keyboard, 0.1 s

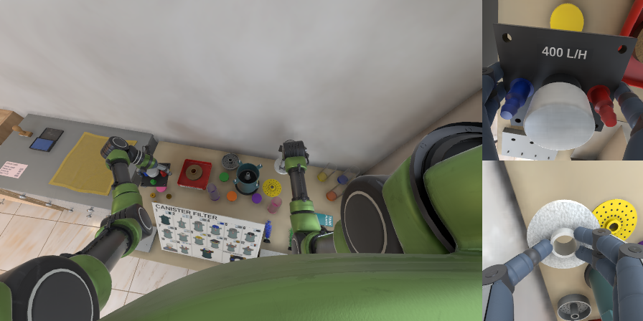R 211 872 430, -1 100 -3, -25 -4 -97, 23, tips 0 -19 145, 12 20 146, -12 21 146. L -407 873 378, 0 100 0, 100 0 -1, 113, tips 0 64 146, 12 -66 147, -12 -66 147. Base. Head -14 63. Camera 984, 0 89 45, 100 0 0

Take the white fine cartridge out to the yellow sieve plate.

R> d1 f14 x15 L> x15
